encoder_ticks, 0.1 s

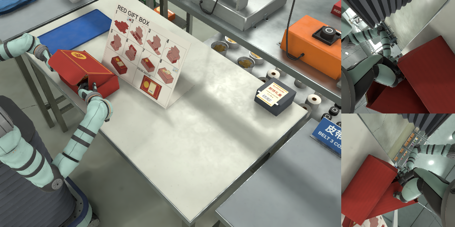R joints 11 13 -4 111 104 -82 -117, 451 -81 902, 79 55 -26, -57 82 0, 1, tips 5 30 103, 17 44 104, 4 43 102. L joints 17 35 -20 106 119 -62 -129, 452 86 896, 73 -63 -28, 65 76 0, 0, tips 17 -35 102, 17 -41 104, 4 -40 103. Torso joints 254. Base. Camera 22 -964 1870, 44 44 -78, 70 -72 -1
2168,2200,2005,3306,3235,1115,716,1,5,30,103,17,44,104,4,43,102,2245,2451,1817,3252,3405,1343,576,0,17,-35,102,17,-41,104,4,-40,103,254,0,0,2048

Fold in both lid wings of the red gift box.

2177,2209,1996,3283,3263,1098,702,0,15,57,91,16,28,97,4,39,101,2249,2446,1813,3229,3429,1320,552,0,16,-57,91,16,-24,95,5,-33,100,254,0,0,2048
